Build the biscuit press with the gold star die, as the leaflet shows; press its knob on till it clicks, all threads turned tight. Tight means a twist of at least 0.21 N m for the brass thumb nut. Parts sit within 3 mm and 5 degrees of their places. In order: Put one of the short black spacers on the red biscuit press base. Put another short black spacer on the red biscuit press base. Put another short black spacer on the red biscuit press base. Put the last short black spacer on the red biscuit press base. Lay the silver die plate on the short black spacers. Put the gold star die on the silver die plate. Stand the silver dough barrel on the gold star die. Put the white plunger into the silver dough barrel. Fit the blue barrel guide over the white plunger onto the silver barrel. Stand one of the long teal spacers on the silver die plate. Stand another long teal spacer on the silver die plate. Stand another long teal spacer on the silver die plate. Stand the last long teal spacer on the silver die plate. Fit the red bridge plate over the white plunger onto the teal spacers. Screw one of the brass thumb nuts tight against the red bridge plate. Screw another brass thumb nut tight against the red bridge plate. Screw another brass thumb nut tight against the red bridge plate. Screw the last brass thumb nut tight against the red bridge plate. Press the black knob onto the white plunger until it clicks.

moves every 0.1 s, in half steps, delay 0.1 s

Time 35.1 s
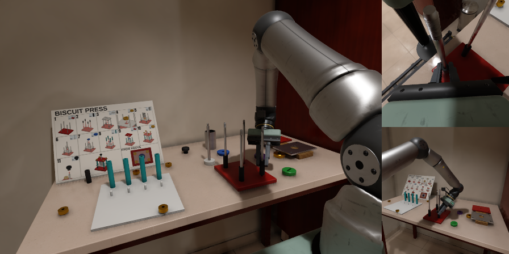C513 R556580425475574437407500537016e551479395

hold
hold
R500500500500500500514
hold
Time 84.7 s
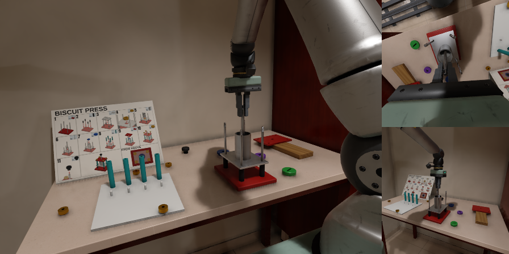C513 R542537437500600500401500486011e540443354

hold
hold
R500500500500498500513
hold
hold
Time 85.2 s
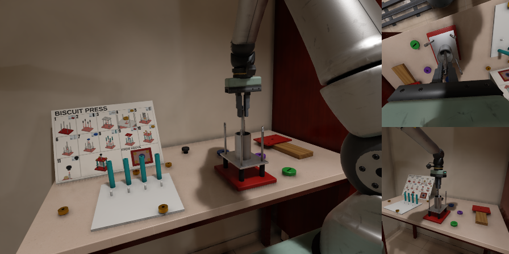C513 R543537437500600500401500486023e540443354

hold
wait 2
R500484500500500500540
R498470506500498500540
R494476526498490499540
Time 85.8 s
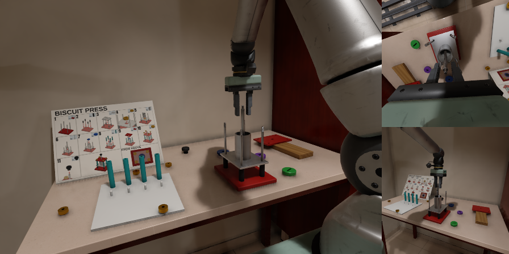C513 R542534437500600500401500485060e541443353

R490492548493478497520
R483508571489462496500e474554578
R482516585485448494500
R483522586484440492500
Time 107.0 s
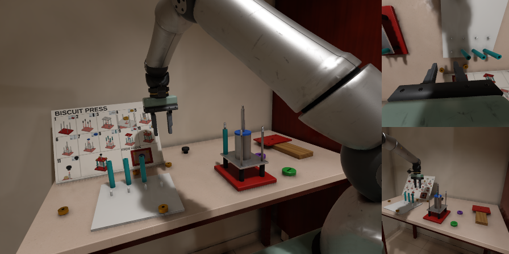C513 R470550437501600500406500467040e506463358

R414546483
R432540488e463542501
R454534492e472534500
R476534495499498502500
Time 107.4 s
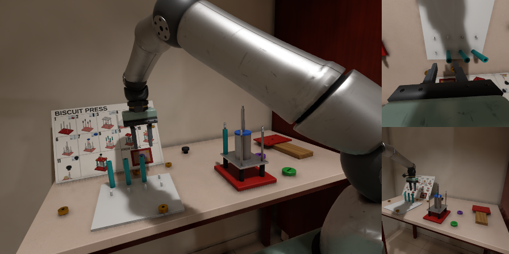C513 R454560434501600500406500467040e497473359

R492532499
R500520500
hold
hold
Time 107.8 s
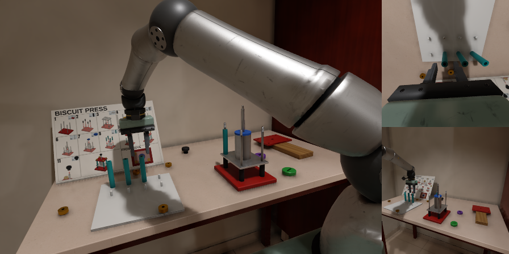C513 R452565433500600499406500466040e495477360

hold
hold
R501518503
R503536503
R504542501
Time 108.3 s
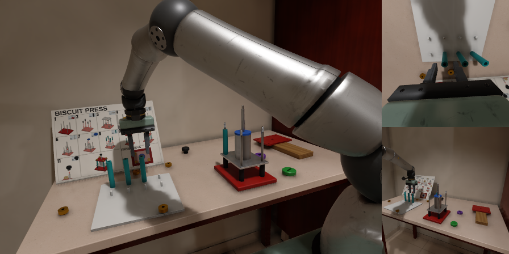C513 R452566433500600499406500466040e495478360

R503536499
R500522500
hold
hold
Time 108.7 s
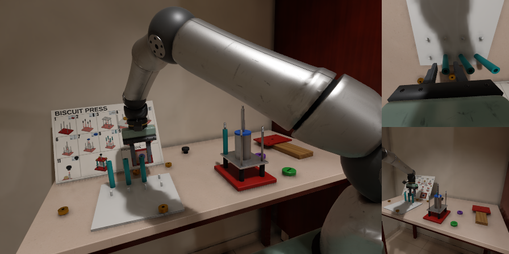C513 R452574434500600499406500466040e494480361

R500498500502500501460
hold
hold
hold
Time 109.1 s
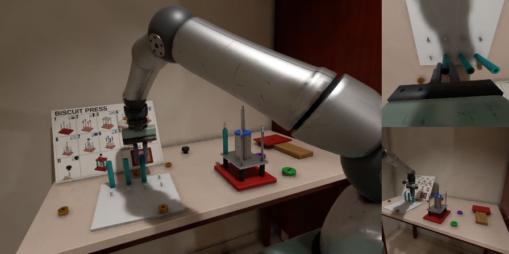C513 R452574433500600500406500466017e494480361

hold
hold
R500478500
R502458501
R512456498
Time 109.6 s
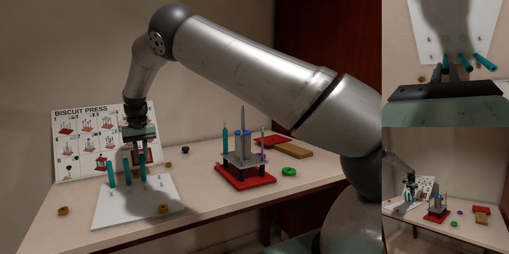C513 R452569434499600500406500466017e495478360

R526466495
R550460492
R573452490
R584448488e539440472
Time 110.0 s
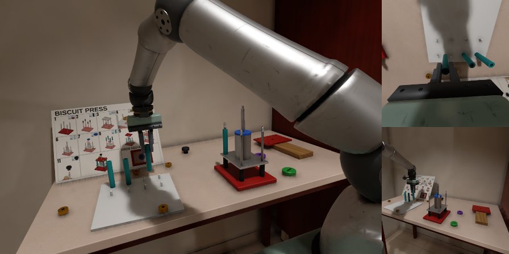C513 R460561432499600500406500466017e498471358

R588450485499502497500
R588450485
R589450486
R591450486
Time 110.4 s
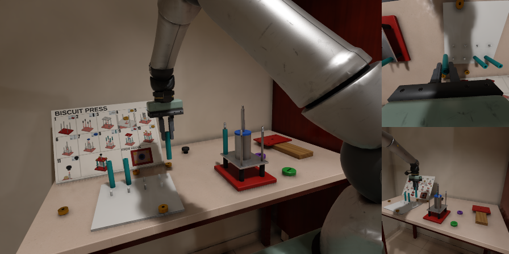C513 R482549429500600500406500467017e511455350

R591450486
R589452486498502499500
R589452486
R589452486
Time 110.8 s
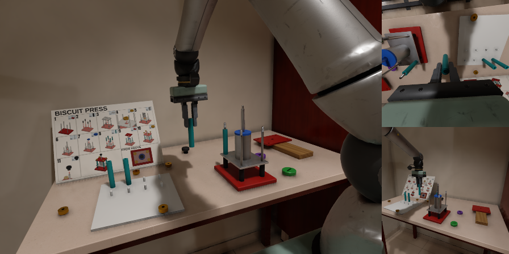C513 R502538426500600500405500468017e524445345

R591452486
R591454486
R589454486500502500500
R589456486
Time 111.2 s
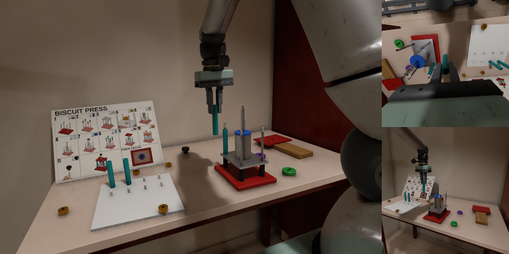C513 R520529423500600500405500468017e534440340

R582462487
R564474491
R541488495
R520508497e496500499
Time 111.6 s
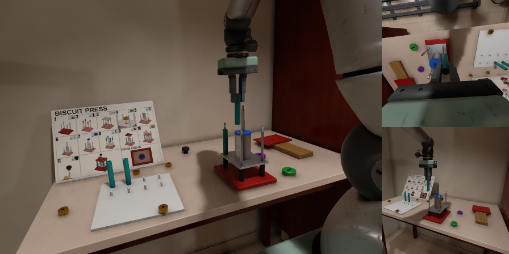C513 R536522421500600500405500469017e544435335

R504524500
R498520499
R500506500
hold
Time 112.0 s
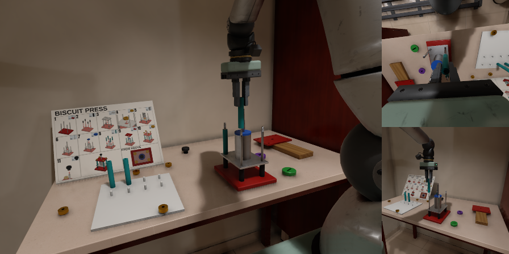C513 R538525420500600500405500469017e543436335

hold
hold
R500506500
R500514500
R500514500
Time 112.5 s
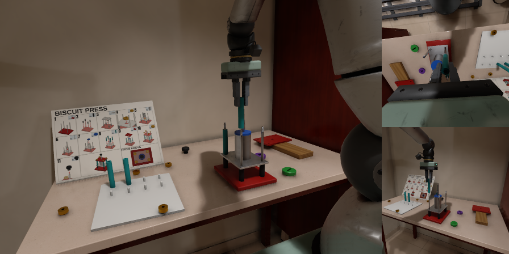C513 R538526420500600500405500469017e543436336

R500512500
hold
hold
hold
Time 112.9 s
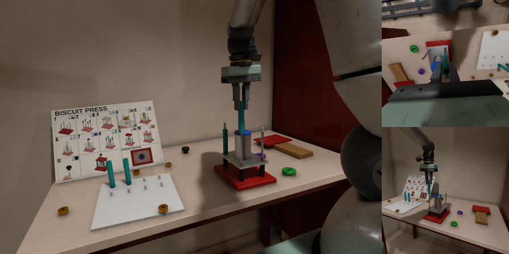C513 R538528420500600500405500469017e543436336

R499506504496500499500
R498514506493500497500
R498520506494500498500
R499520502
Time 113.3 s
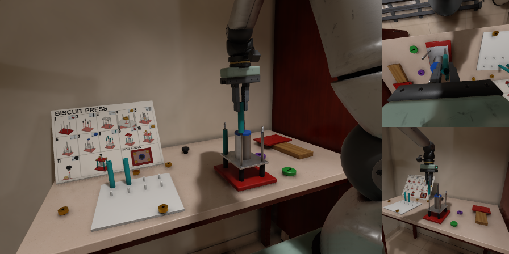C513 R537530421501600496405500469017e540438340

hold
R499504502500500500500
hold
hold
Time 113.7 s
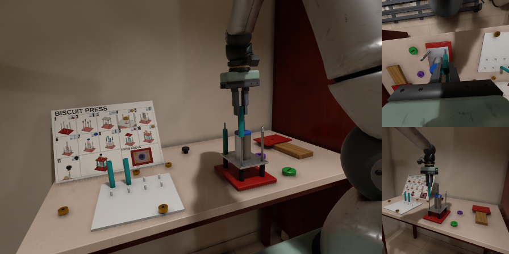C513 R537532421501600496405500469017e539438340

R501508498506500502500
R502520494509500504500
R502538494
R501558498502500501500
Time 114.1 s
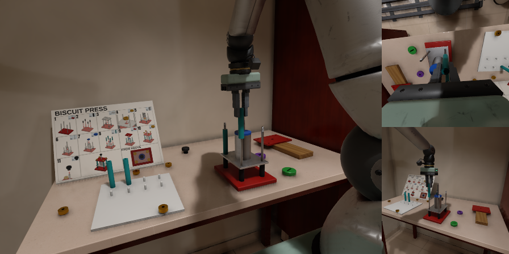C513 R538535420500600500405500469017e540438340

R500572500
R500574500
R500564500
R500550500
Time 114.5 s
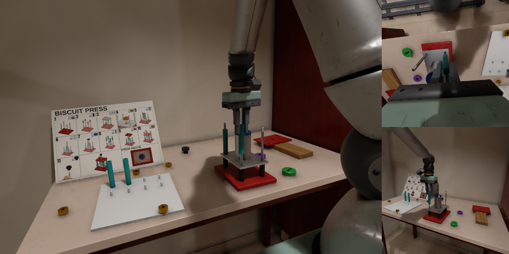C513 R537549420500600500405500469017e536440345

R500532500
R500520500
hold
R500502500
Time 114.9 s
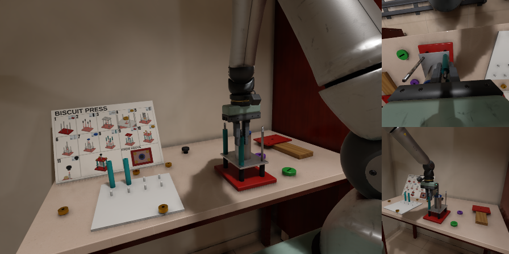C513 R538557420500600500405500469017e534443349

hold
hold
R500500500500500500513
hold
hold
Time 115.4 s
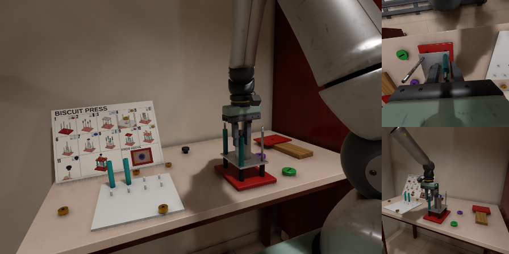C513 R538557420500600500405500469030e534443349

hold
hold
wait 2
R500474500500500500510
R500446500
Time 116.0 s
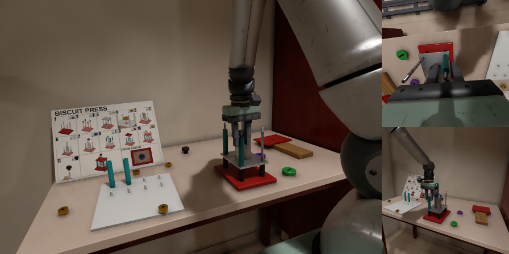C513 R537555420500600500405500469040e534442348

R501432498
R498434499e513484466
R484450502500502500500e502492477
R466472504500504500500
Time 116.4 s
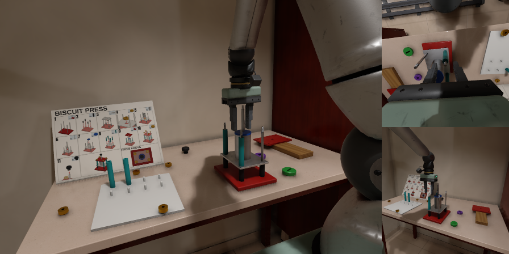C513 R537542420500600500405500469040e538439342

R440492506500508500500
R415502508498512499500
R399508510500516500500
R395514510500520500500
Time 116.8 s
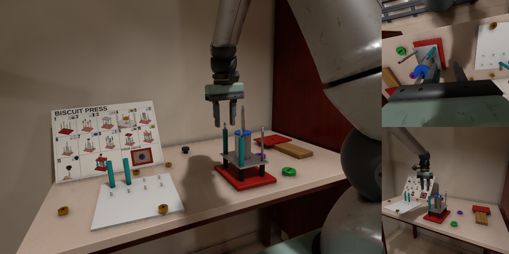C513 R519541422500600500402500478040e530441342

R396516508500522500500
R397520511500522500500
R397520511500522500500
R398522509500524500500e436540509
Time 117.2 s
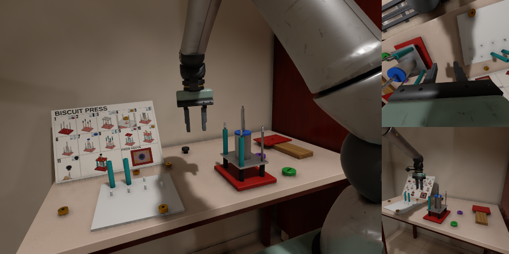C513 R499545424500600499400500493040e521446344

R398522509502524501500e437544507
R398524509502524501500e440546511
R399524512501524503500e443550514
R399526510499522502500
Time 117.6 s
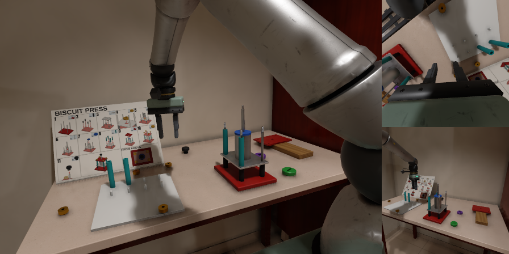C513 R476550426501600500401501512040e507456347

R399526510500520500500
R398528509502520501500
R399530510501518503500
R405530508499516502500
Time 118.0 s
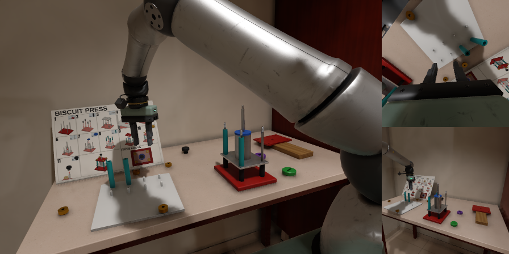C513 R454556428500600500404500527040e495469351

R426526508500512500500
R447524505502506501500
R473526504
R492530503499502502500
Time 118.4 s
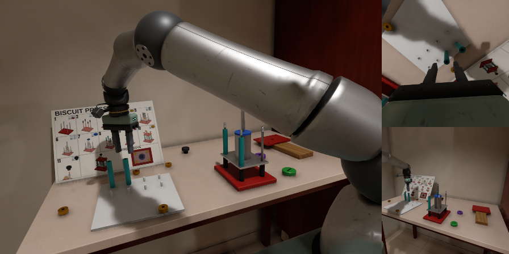C513 R439562429500600500406500534040e488483356

R499520502
hold
hold
hold
hold
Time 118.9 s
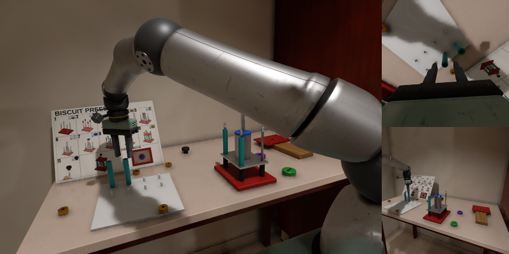C513 R438565430500600500406500535040e488485357

R502518501
R504538501
R502544501
R502534501
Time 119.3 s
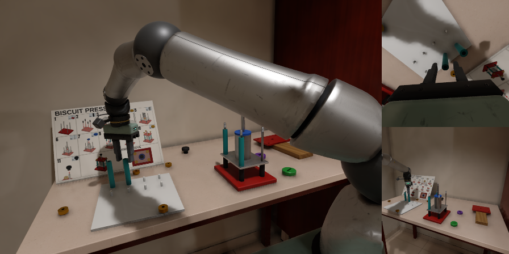C513 R439570430500600499406500535040e487487357

R500518500
R500506500
hold
hold
R500500500500500500460
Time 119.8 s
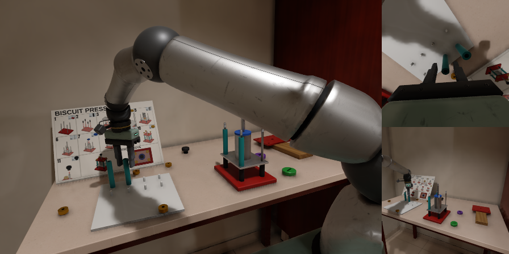C513 R439574430500600500406500535040e486489358

hold
hold
hold
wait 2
R500478500e498494493
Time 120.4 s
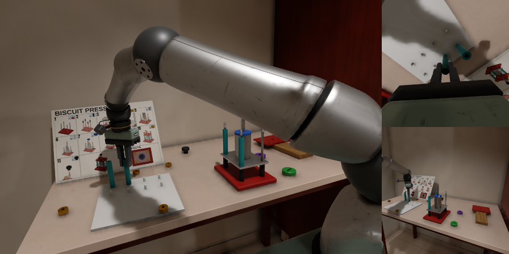C513 R439574430500600500406500535017e486488358

R502452501
R514438503500498500500
R529436507500496500500
R551436513500496500500
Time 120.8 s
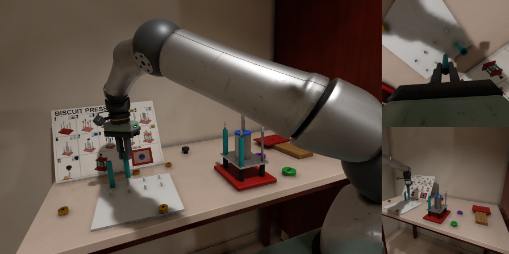C513 R441564430500600500406500534017e489482356

R571436517501496498500
R583440518501494498500
R584446516500492500500
R587452519498492499500
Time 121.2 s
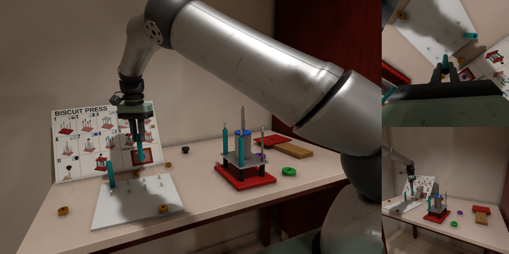C513 R456550434500600500405500530017e498469355

R589454520498492499500e539462500
R591456521500492500500e537464498
R591458521500490500500
R593462521501490498500
